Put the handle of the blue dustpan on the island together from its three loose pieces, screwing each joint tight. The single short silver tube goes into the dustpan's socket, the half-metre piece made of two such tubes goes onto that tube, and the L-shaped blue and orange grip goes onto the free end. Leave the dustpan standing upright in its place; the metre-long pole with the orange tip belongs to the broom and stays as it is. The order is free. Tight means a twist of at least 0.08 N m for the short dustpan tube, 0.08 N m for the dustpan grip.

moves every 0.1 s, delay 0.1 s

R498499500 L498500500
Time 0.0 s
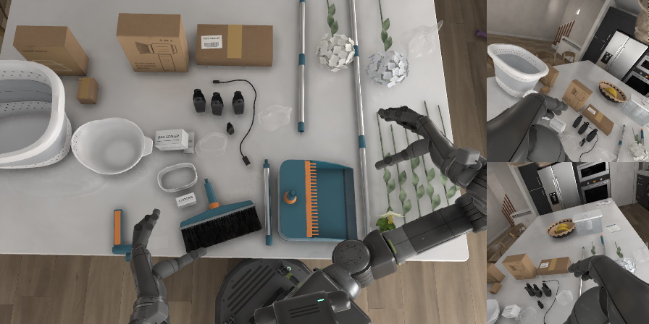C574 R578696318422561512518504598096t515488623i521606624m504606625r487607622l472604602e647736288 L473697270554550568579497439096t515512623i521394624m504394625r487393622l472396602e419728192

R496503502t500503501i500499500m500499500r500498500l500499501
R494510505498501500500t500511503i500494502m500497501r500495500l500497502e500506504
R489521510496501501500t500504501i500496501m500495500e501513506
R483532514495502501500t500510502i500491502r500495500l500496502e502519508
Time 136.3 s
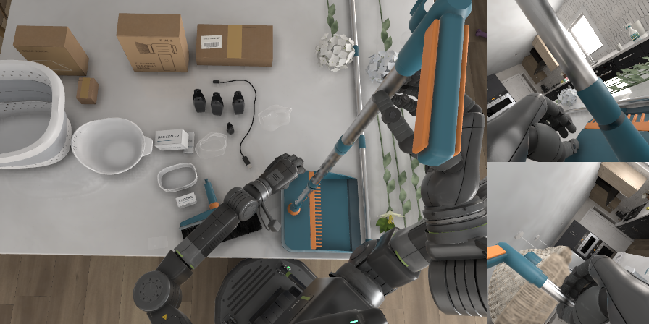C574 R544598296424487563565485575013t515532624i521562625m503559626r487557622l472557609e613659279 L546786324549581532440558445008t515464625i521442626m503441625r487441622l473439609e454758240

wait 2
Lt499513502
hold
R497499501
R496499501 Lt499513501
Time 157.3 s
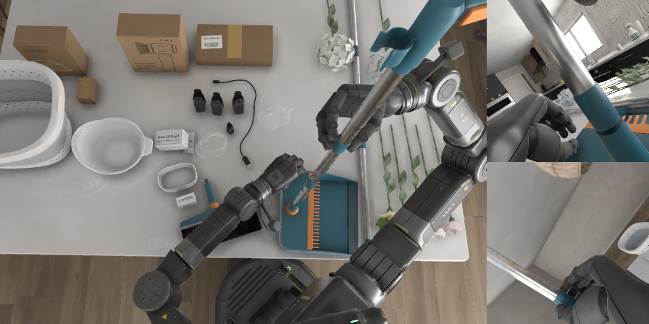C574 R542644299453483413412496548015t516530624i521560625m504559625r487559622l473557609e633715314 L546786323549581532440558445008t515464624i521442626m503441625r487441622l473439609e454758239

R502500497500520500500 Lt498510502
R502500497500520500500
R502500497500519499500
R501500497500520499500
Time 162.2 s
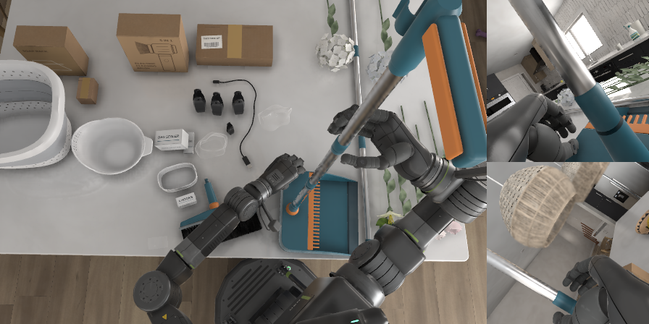C574 R543645299404483479479496598040t515519624i521574625m504574625r487575622l472577609e637714309 L546786324549581532440558445008t515465624i521442626m503441625r487441622l473439609e454758240

R495499505500467500500 Lt498509502
R494500504500467500500
R493500504500468500500
R493499504500468500500 Lt498508502
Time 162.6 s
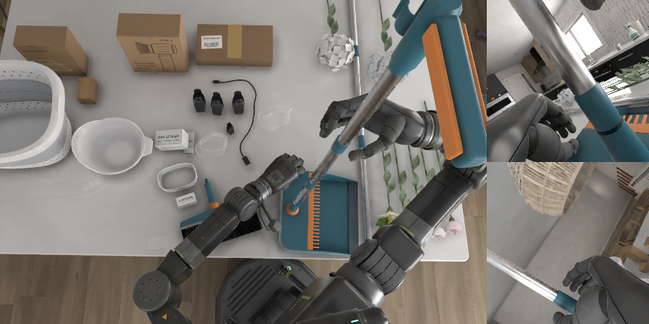C574 R543645299425483436435496576040t515519624i521574625m504574625r487575622l472577609e636721312 L546787324549581532440558445008t515465624i521442626m503441625r487441622l473439609e453758239

R493499502501467500500
R492499501501467500500e484473508
R492499500500467500500e477473512
R493499500500467501500e472472513
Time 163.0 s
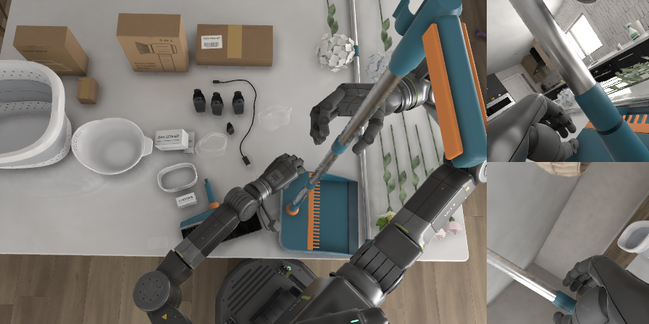C574 R541645299469483407405497532040t515519624i521574625m504574625r487575622l472577609e629709315 L546787323549581532440558445008t515464624i521442626m503441625r487441622l473439609e453758239

R493498499500467501500e468470512
R493499497500467500500
R493499496500467500500t500502500i500498500m500498500r500498500l500498500
R494499495500467500500t500506500i500497500
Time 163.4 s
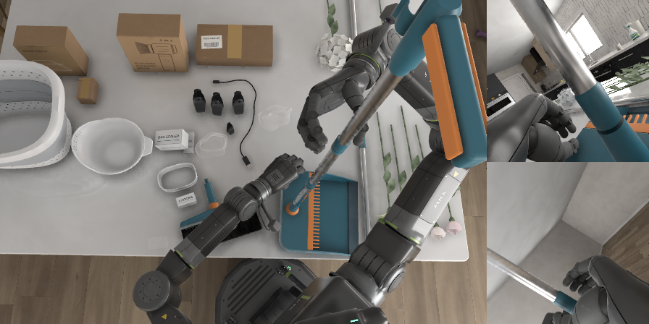C574 R541644299510483402401496491040t515519624i521574625m504574625r487575622l472577609e618699320 L546787324549581532440558445008t516464624i521442626m503441625r487441622l473439609e453758239

R494500495500468500500t500502500i500498500l500499500
R495500495500473500500t500506499i500497499m500498499l500499500
R496499496500478500500t500498500i500501500m500499500 Lt497509502
R499499496501487500500i500501500m500501500
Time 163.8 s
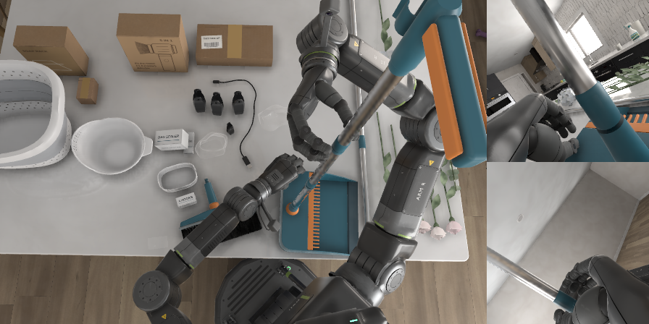C574 R540644299552482416415496448033t515523624i521571625m504572625r487573622l472575609e600691324 L546787324549581532440558445007t516464624i521442626m503441625r487441622l473439609e454758239

Rm500501501
Rm500501500
hold
hold
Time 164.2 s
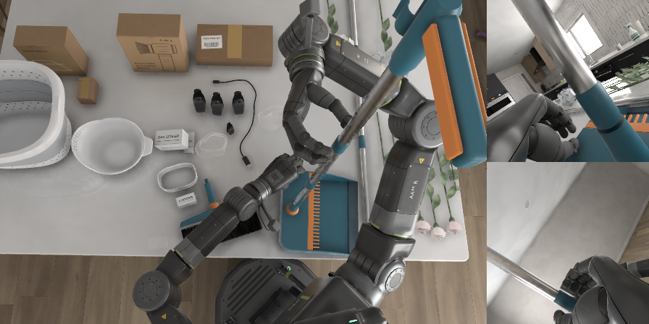C574 R540644298561483423421496439036t515521624i521572625m504573626r487573622l472575609e595690324 L546787324549581532440558445008t516464624i521442626m503441625r487441622l473439609e454758240

Lt496509502
Rt500504500i500496500m500495500r500494500l500496500
Lt496510502
Rt500504500i500496500m500495500r500494500l500495500
Rt500504500i500496500m500495500r500494500l500495500
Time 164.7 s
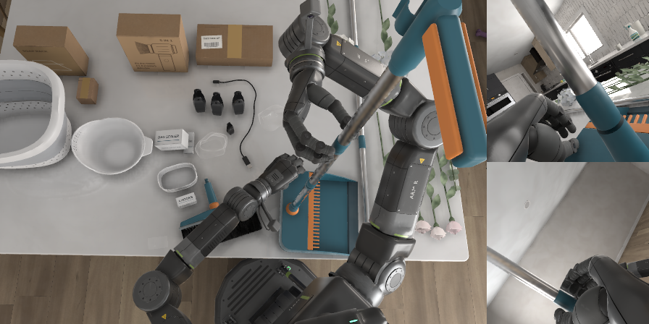C574 R540644298561483423421496439029t515524624i521569625m504568625r487568622l472571609e595690324 L546786324549581532440558445008t515464625i521442626m503441625r487441622l473439609e454758240

Ri500496500m500495500r500494500l500495500
Rt500503500i500496500m500495500r500494500l500494500
Rt500504500i500495500m500495500r500494500l500494500
Rt500504500i500496500m500495500r500494500l500494500 Lt496510501
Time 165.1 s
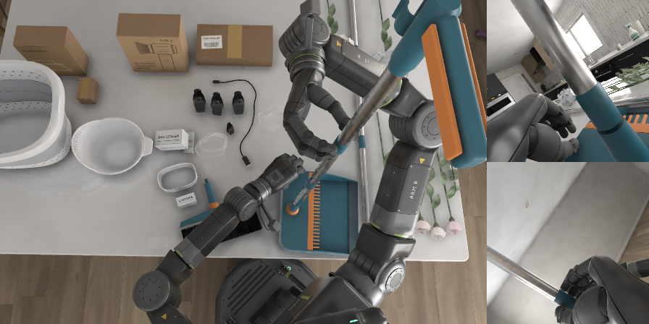C574 R540644298561483423421496439021t515528624i521564625m504563625r487561622l472565610e595690324 L546786324549581532440558445008t515464625i521442626m503441625r487441622l473439609e454758240

Rt500499500i500495500m500495500r500499499l500494500
Ri500495500m500499500l500494500 Lt496511501
Rt500507498i500498499m500499499r501497499l500497500
Rt501518495i499495497m500497498r501498499 Lt495510502
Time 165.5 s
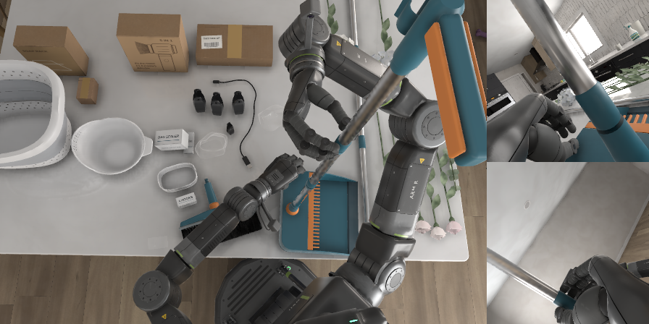C574 R540644298561483423421496439018t515526625i521560626m504559626r487560622l472557610e595690324 L546787324549581532440558445008t515464624i521442626m503441625r487441622l473439609e454758240

Rt502526492i499490496m500494497r500497499
Rt503527491i499487496m500493497r500496498
Rm501492497
Rt502524491i499487495
hold
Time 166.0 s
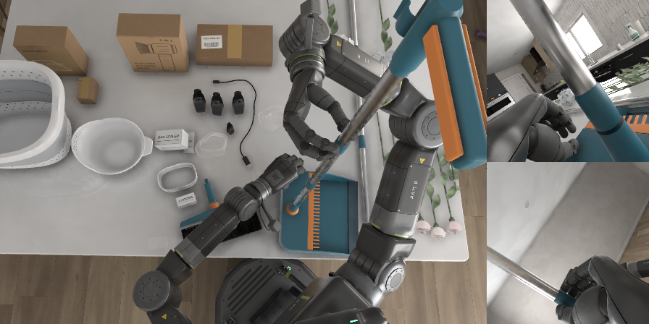C574 R540644298561483423421496439015t515530624i521561625m504560625r487560622l472557610e595690324 L546786324549581532440558445008t515464624i521442626m503441625r487441622l473439609e454758240

Lt496510502
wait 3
R500499499
hold
hold
R501500500500505500500
R501500500500510500500
R502500501500515500500
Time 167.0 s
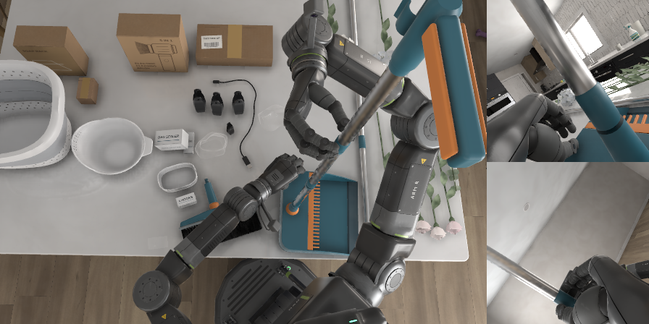C574 R541645299557483420418495443015t515530624i520561625m505560626r487560622l472557610e596690324 L546787324549581532440558445008t515464624i521442626m503441625r487441622l473439609e454758240

R503500501500519499500
R503500501500520499500
R503500500501520500500
R503499500501520500500
